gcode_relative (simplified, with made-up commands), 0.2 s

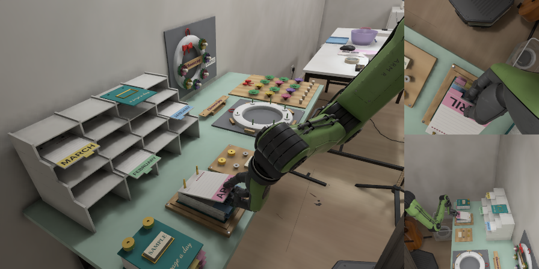R 398 -411 72, 17 -86 -48, -16 45 -88, 1, tips 15 38 124, 26 54 126, 6 54 125, -10 43 56. Base. Camera 726 -85 518, -52 -67 -53, -77 64 -5

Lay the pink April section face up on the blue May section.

G91 G1 X0.0 Y0.0 Z0.0 A0.0 B0.0 C0.0 S4.9
M100 (thumb) -0.3 -3.8 -0.1
M100 (index) 0.5 3.2 -0.5
M100 (middle) 0.0 4.0 -0.2
